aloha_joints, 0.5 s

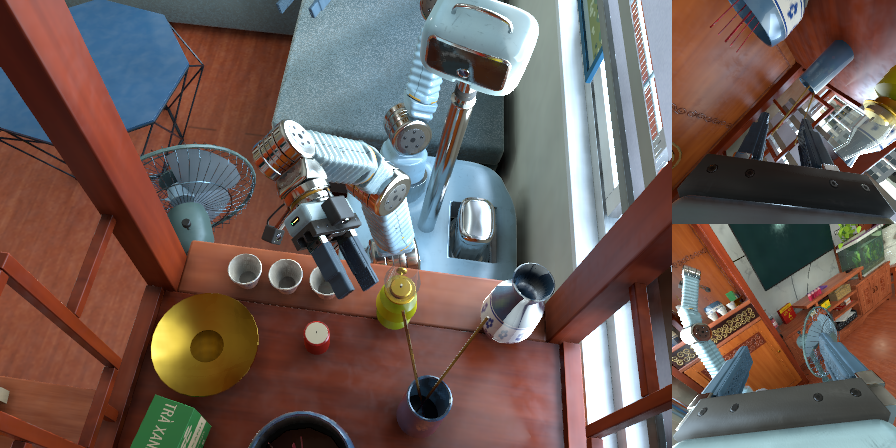R joints -18 -14 -46 97 58 94 101, 378 -316 958, 39 92 -7, 87 -39 -31, 94. L joints 107 -23 55 41 -68 92 79, 139 525 1230, -58 80 -17, -60 -56 -57, 42. Torso joints 238. Camera 129 848 1966, 6 -49 -87, -99 -14 1
[1.869, -0.405, 0.964, 0.719, -1.189, 1.606, 1.378, 0.45, -0.312, -0.236, -0.809, 1.696, 1.012, 1.638, 1.755, 1.00, 0.238]

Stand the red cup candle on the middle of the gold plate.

[1.696, -0.425, 0.898, 0.819, -1.065, 1.656, 1.984, 0.59, -0.312, -0.236, -0.809, 1.695, 1.012, 1.638, 1.755, 1.00, 0.238]
